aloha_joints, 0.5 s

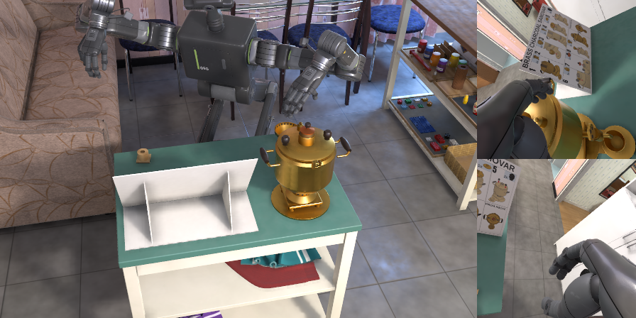R joints 138 42 -81 84 86 -96 42, 583 -225 1085, -1 1 -100, 100 -1 -1, 33, tips 15 23 124, 23 71 125, 6 71 126, -10 40 66, -21 39 59. L joints 132 81 -75 94 107 -91 -12, 469 429 1011, 3 -1 -100, -85 52 -3, 96, tips 15 25 115, 21 -115 118, 4 -116 120, -12 -116 116, -28 -112 96. Torso joints 115. Base. Camera 1915 694 1975, -74 -24 -63, -31 95 0
[2.296, 1.410, -1.313, 1.637, 1.865, -1.596, -0.206, 1.00, 0.015, 0.025, 0.115, 0.021, -0.115, 0.118, 0.004, -0.116, 0.120, -0.012, -0.116, 0.116, -0.028, -0.112, 0.096, 2.413, 0.727, -1.407, 1.460, 1.503, -1.676, 0.734, 0.35, 0.015, 0.023, 0.124, 0.023, 0.071, 0.125, 0.006, 0.071, 0.126, -0.010, 0.040, 0.066, -0.021, 0.039, 0.059, 0.115, 0.000, 0.000, 0.000]

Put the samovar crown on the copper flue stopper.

[2.208, 1.682, -1.330, 1.988, 2.057, -1.511, -0.365, 1.00, 0.015, 0.021, 0.117, 0.021, -0.115, 0.119, 0.003, -0.115, 0.120, -0.012, -0.116, 0.116, -0.029, -0.112, 0.096, 2.418, 0.724, -1.405, 1.456, 1.504, -1.679, 0.733, 0.35, 0.015, 0.022, 0.124, 0.023, 0.071, 0.125, 0.006, 0.071, 0.126, -0.010, 0.040, 0.066, -0.022, 0.039, 0.060, 0.114, 0.000, 0.000, 0.000]
